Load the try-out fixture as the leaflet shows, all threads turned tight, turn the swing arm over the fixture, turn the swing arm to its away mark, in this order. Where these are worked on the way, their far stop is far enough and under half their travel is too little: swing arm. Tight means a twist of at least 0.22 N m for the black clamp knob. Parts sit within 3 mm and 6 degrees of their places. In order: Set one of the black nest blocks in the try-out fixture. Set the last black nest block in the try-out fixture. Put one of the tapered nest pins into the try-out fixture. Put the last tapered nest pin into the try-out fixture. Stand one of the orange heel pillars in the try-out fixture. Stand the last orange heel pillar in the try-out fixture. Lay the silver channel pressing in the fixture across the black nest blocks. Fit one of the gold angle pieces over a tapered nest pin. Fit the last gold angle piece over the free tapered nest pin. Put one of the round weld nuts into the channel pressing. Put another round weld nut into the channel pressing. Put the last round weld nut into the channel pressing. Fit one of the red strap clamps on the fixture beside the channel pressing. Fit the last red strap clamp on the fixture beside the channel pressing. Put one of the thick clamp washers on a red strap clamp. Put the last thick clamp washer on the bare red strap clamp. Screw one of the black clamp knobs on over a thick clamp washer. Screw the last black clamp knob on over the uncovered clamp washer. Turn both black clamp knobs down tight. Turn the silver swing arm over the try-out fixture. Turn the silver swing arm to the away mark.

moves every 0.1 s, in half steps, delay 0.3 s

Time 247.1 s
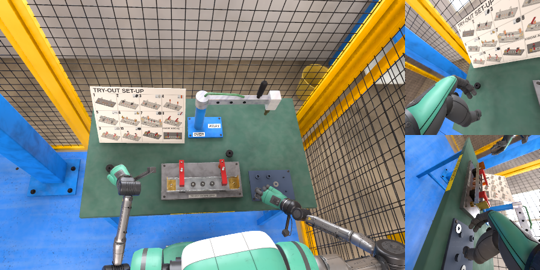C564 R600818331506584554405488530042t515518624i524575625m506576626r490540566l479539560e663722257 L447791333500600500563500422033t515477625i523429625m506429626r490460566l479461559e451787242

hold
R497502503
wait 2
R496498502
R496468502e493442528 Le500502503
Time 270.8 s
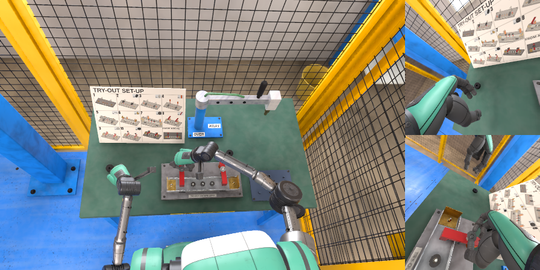C564 R503806352500600493402502517010t517529607i518564608m507544566r490542558l479541553e599753310 L447791333500600500563500422033t515477625i523429625m506429626r490460566l479461559e451787242

R497502500
R497502497
hold
R503502497
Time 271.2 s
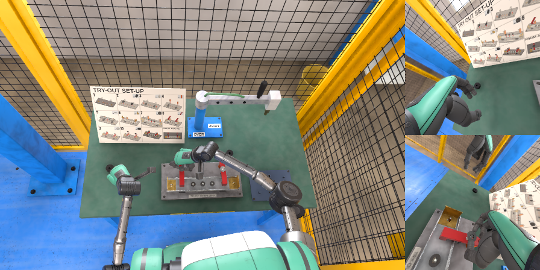C564 R503806353500600493402502517011t517529607i518564608m507544566r490542558l479541553e599753310 L447791333500600500563500422033t515477625i523429625m506429626r490460566l479461559e451787242

R503504497
R503504500
hold
R500504500
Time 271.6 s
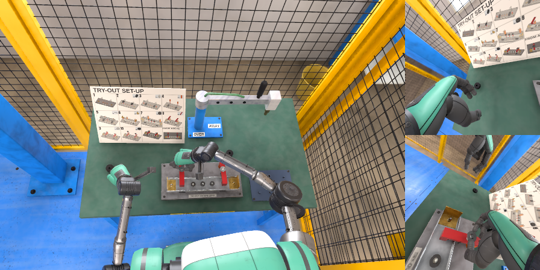C564 R503806352500600494402501517010t517529607i518564608m507544566r490542558l479541553e599753310 L447791333500600500563500422033t515477625i523429625m506429626r490460566l479461559e451787242

hold
R499504502
R500504500
R500504500
hold
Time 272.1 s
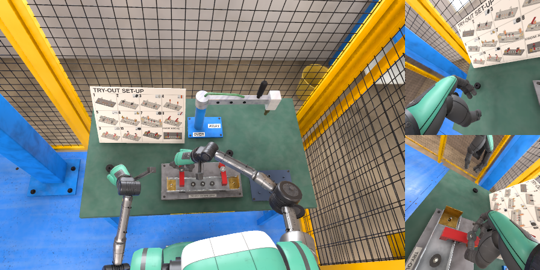C564 R503807352500600493402502517010t517529607i518564608m507544566r490542558l479541553e599753310 L447791333500600500563500422033t515477625i523429625m506429626r490460566l479461559e451787242

hold
hold
R500514500
R500524500
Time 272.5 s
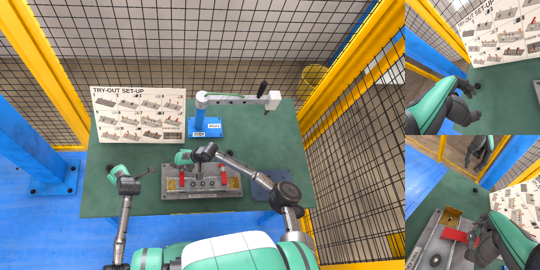C564 R503807352500600493402502517010t517529607i518564608m507544566r490542558l479541553e599753309 L447791333500600500563500422033t515477625i523429625m506429626r490460566l479461559e451787242

R500524500
R498518499t500503499i501497499
Rt500501500i500499500
R501508498t500499500i500501500
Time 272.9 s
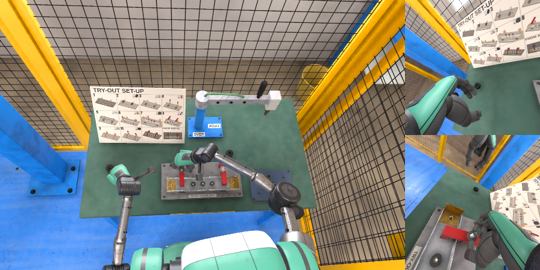C564 R503810352500600493402501517010t517529607i518564608m507544566r490542558l479541553e598754309 L447791333500600500563500422033t515477625i523429625m506429626r490460566l479461559e451787242

Ri500502500
Rt500498500i500503500
Rt500497501i500503501
Rt499494501i499505500m500500501r500500501l500500501
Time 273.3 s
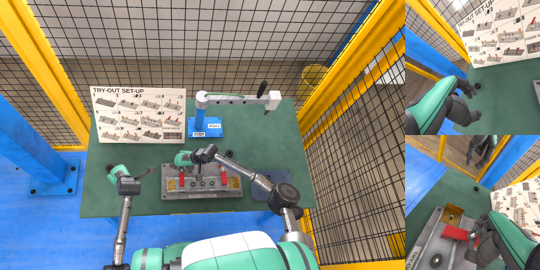C564 R503811352500600494402501517011t517528607i518565607m507544566r490542558l479541553e598755309 L447791333500600500563500422033t515477625i523429625m506429626r490460566l479461559e451787242

Rt499496499i499504500m500500505r500499504l500499503
Rt500498499m500500506r500499505l500499504
Rm500500506r500499505l500500503
Rr500499503l500500502
